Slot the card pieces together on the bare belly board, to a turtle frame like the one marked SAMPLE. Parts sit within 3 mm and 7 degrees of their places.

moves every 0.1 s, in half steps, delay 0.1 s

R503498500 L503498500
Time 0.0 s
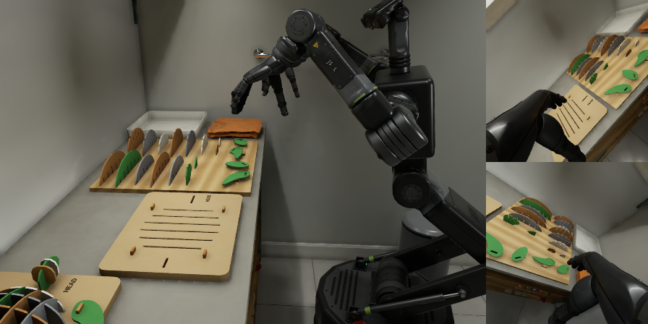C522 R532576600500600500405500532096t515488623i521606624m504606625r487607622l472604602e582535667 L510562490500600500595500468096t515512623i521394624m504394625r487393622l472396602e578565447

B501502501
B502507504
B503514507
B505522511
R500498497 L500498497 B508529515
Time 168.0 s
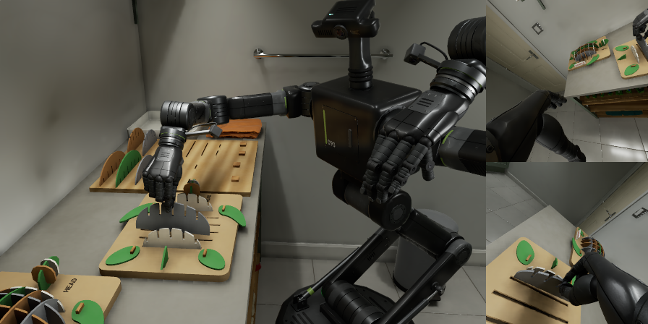C522 R455611458493600493483492402000t515538624i516553626m506544568r490541561l479540555e475581561 L557562385500600500590500543096t515512623i521394624m504394625r487393622l472396602e637565401

hold
R501496504
hold
hold
hold
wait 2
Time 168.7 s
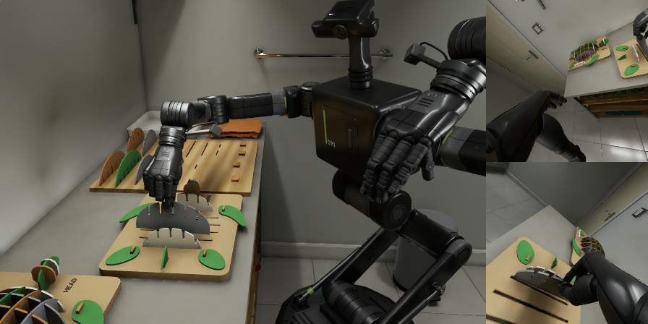C522 R455610458493600493483492402000t515538624i516553626m506544568r490541561l479540555e475581561 L557562385500600500590500543096t515512623i521394624m504394625r487393622l472396602e637565401

hold
R502502503499500498500
R502506503498502497500
R502512503
R502512503
R502512503
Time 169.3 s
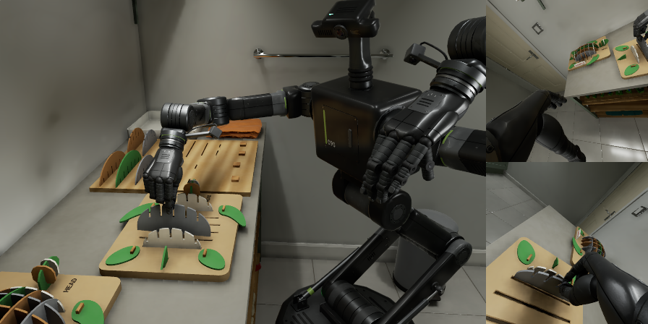C522 R455612458495600492482491402000t515538624i516553626m506544568r490541561l479540555e475582561 L557562385500600500590500543096t515512623i521394624m504394625r487393622l472396602e637565401

R501510502t502504499
R501512502
R502512503
R505506504
R507502502499500498500
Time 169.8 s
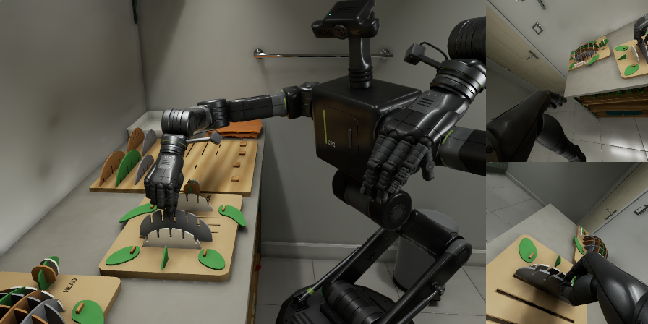C522 R455616458495600492482491402000t516538624i516553626m506544568r490541561l479540555e475584562 L557562385500600500590500543096t515512623i521394624m504394625r487393622l472396602e637565401

R501504502499500496500
R495510504498500491500
R492514503498500491500
R494518505500500493500t500504499
R497514502
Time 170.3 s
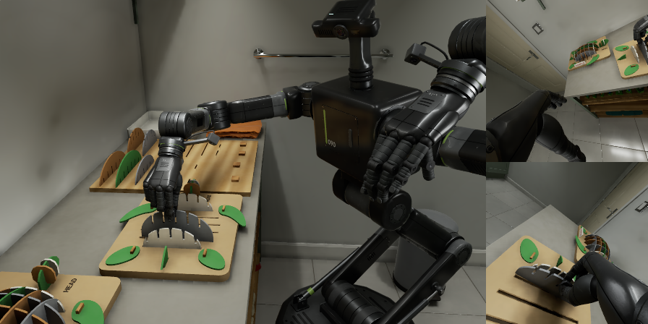C522 R455618458500600491481491402000t517538624i516553626m506544568r490541561l479540555e475586561 L557562385500600500590500543096t515512623i521394624m504394625r487393622l472396602e637565401

R500508503
hold
hold
hold
R500484503
R500466503501498502500
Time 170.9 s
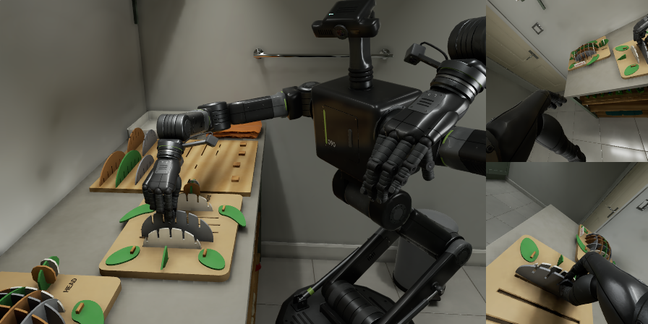C522 R455619458501600491481491402000t516538624i516553626m506544568r490541561l479540555e476586561 L557562385500600500590500543096t515512623i521394624m504394625r487393622l472396602e637565401

R497460502500492507500
R498468504502488513500
R498482504501490512500t499504499
hold
R500498503500498500500
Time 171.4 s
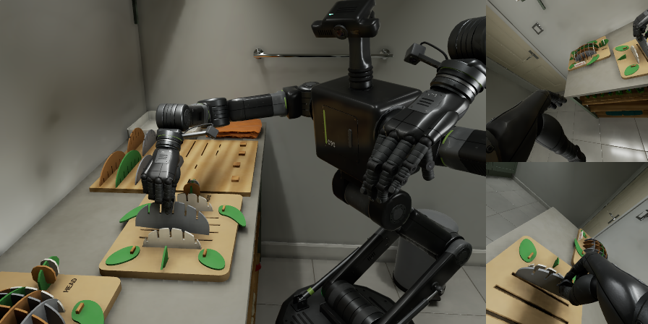C522 R454612459495600492488491401000t516538625i516553626m506544568r490541561l479540555e475583561 L557562385500600500590500543096t515512623i521394624m504394625r487393622l472396602e637565401

hold
hold
hold
hold
hold
hold
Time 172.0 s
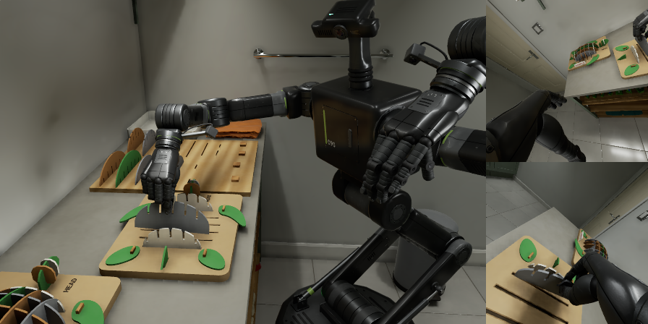C522 R454612459495600492489491401000t515538625i516553626m506544568r490541561l479540555e475583560 L557562385500600500590500543096t515512623i521394624m504394625r487393622l472396602e637565401

hold
R503494500500508493500
R503492500499514488500e500490497
R503500500500512490500
R501512504
R502518503
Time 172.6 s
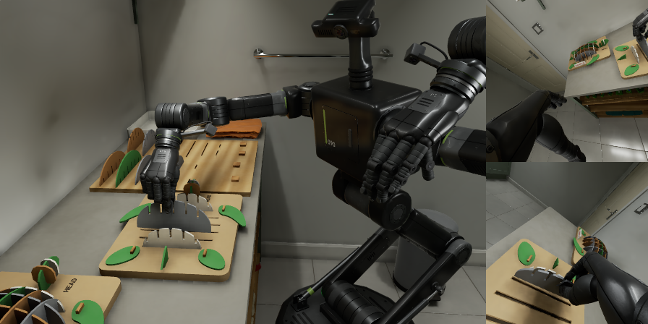C522 R454612458500600492481493402000t515538625i516553626m506544568r490541561l479540555e475582560 L557562385500600500590500543096t515512623i521394624m504394625r487393622l472396602e637565401

R500516503
R501514502
R501510502
R502510503
R502510503
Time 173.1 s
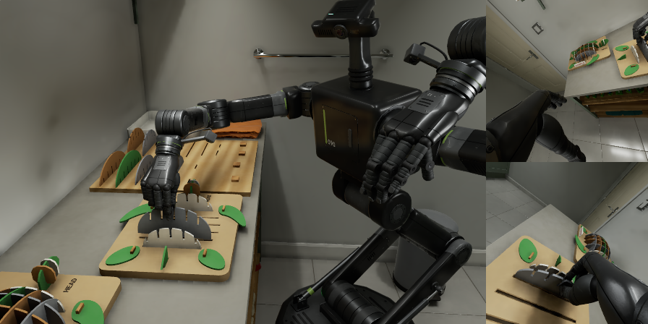C522 R454616458501600492481493402000t515538625i516553626m506544568r490541561l479540555e476584561 L557562385500600500590500543096t515512623i521394624m504394625r487393622l472396602e637565401

R505506504
R507502502
R501504502499500496500
R497512502498500491500
R494514502498500491500
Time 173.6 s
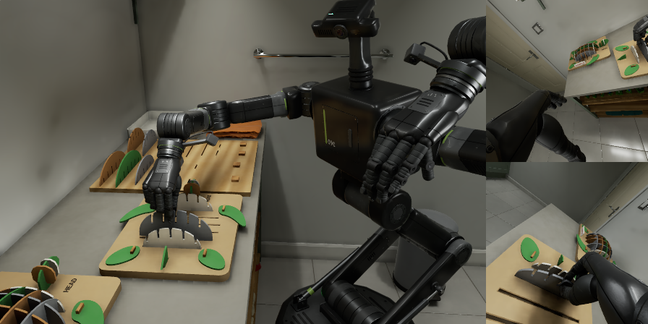C522 R455618458501600492481493402000t515538625i516553626m506544568r490541561l479540555e476585561 L557562385500600500590500543096t515512623i521394624m504394625r487393622l472396602e637565401

R497514502
R497508502499500498500
R500502503
hold
hold
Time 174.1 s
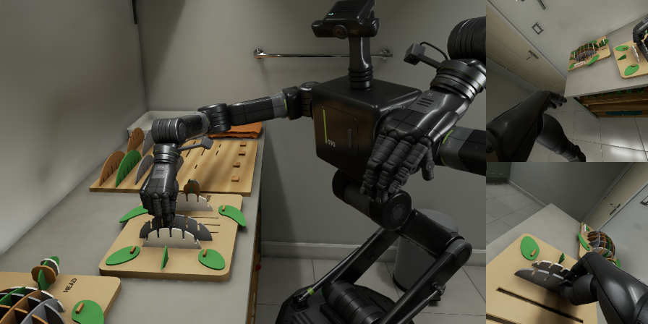C522 R454621458506599491481493402000t515538625i516553626m506544568r490541561l479540555e476587560 L557562385500600500590500543096t515512623i521394624m504394625r487393622l472396602e637565401

hold
R502500503t500502499i501498499
Rt499500500i500500501
Rt500499500i500501500
R501498502t500498500i499501500
R501496502t500497500i499502500
R501490502t500497500i499503500
R500468503t500492500i499509500m500500502r500500502l500500502
R499444506500502500500t500494500i499509500m500499503r500499503l500499502
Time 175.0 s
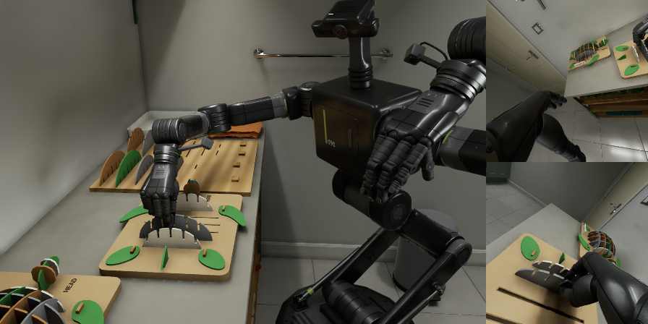C522 R454621458506599492481493402000t515535624i516556626m506544568r490541561l479540555e476587560 L557562385500600500590500543096t515512623i521394624m504394625r487393622l472396602e637565401

R496424525500506500500m500500505l500499503
R490418550500512500500m500499503r500500502e490456537
R478440581500520500500m500500502r500500502l500500502e489464573
R471470603500526500500m500500502e492484593
R469494617503530500500e499500603
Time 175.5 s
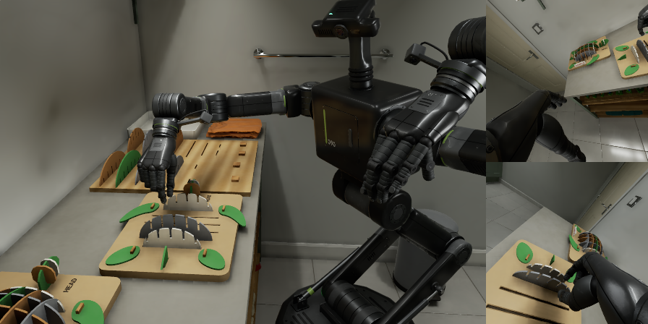C522 R452606466504600491474493404010t515529624i515565626m507543573r490541565l479539558e474579568 L557562385500600500590500543096t515512623i521394624m504394625r487393622l472396602e637565401

R469498617503530500500e505502601
R469498617501530502500e511500599
R469500617500530500500e516500595
R469498617500532500500e522498593
R469500617503532500500
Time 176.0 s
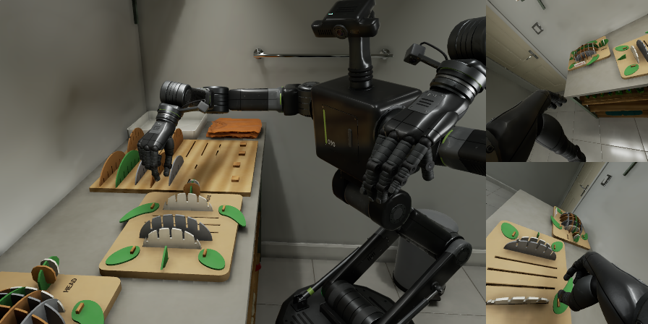C522 R444605495501600491450493414010t515529624i515565626m507543574r490540566l479539559e476579593 L557562385500600500590500543096t515512623i521394624m504394625r487393622l472396602e637565401

R469500617503530500500
R468500618503530500500
R469498617501530502500
R471500616501530502500
R469498617501530502500e543492568
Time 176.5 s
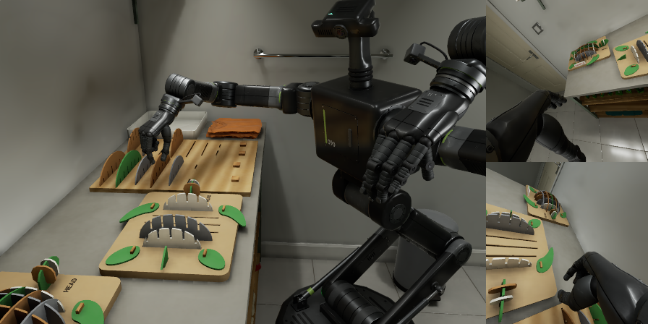C522 R436605523498600492429493430010t515529624i515565626m507543574r490540566l479539559e483579614 L557562385500600500590500543096t515512623i521394624m504394625r487393622l472396602e637565401

R469500617502530499500e545490564
R468498615502530499500e543490558
R469502617503530500500
R468500615501530502500
R470498614501530502500
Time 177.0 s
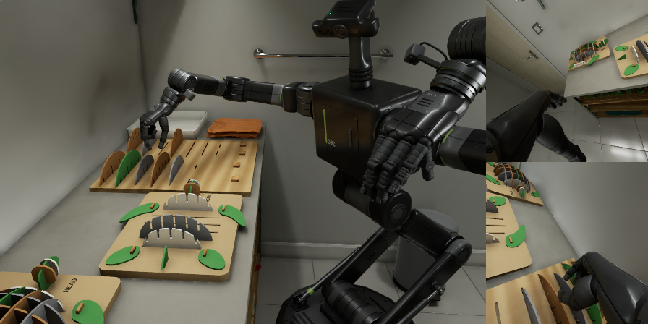C522 R428606552496600494413494451010t515529624i515565626m507543574r490540566l479539559e494578630 L557562385500600500590500543096t515512623i521394624m504394625r487393622l472396602e636565401

R468498615501532502500
R470500614501532502500
R470500614501530502500
R468500615503530500500
R467498616503530500500
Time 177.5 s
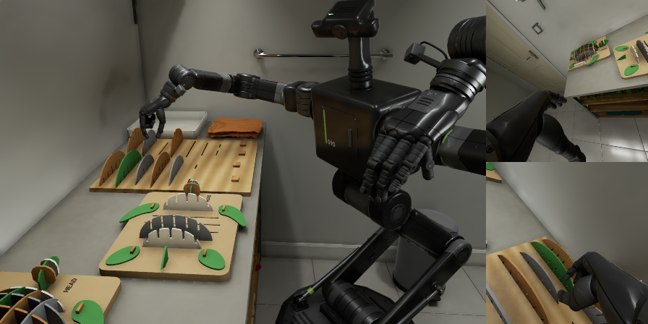C522 R420606580494600496403493475010t515529624i515565626m507543574r490540566l479539559e504577640 L557561385500600500590500543096t515512623i521394624m504394625r487393622l472396602e636565401

R468500615503530500500
R470500614501530502500
R470500614501532502500
R469500613502532503500
R469504607502530503500
